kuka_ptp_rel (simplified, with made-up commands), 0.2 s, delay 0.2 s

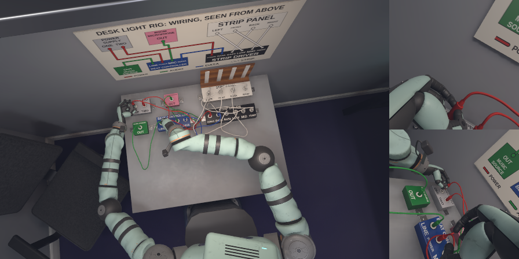R joints 107 15 -73 67 85 -79 78, 587 158 123, 0 0 -100, 90 43 0, 11, tips 14 22 90, 15 56 92, 6 36 62. L joints 51 53 -34 63 124 -13 26, 742 312 60, 50 -83 -25, -85 -52 2, 1, tips 15 -29 91, 15 -47 92, 5 -38 53. Torso joints 164. Base. Camera 393 59 1150, 17 -1 -99, -14 -99 -2

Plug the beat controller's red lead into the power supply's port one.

R: GRIP(11.8)
L: PTP_REL {A1 0.03, A2 0.22, A3 -0.40, A4 0.25, A5 -0.08, A6 0.52, A7 0.31}
L: GRIP(0.0)
